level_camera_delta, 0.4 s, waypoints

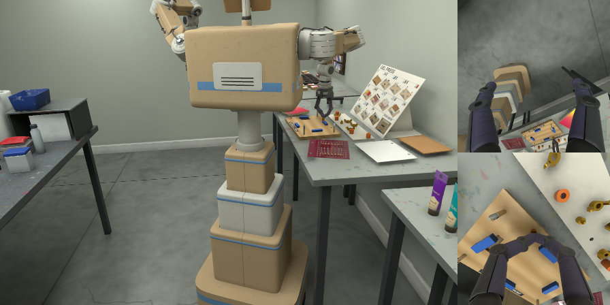R 464 543 1671, 0 100 0, 75 0 -66, 0, tips 0 -3 142, 0 6 145. L -202 281 1861, 0 100 0, 46 0 89, 126, tips 0 75 146, 0 -74 147. Base. Camera 1412, -2 40 92, 100 6 0

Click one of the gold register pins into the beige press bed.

R500502500500500500531t500480505i500517502 L500500500 B500500501
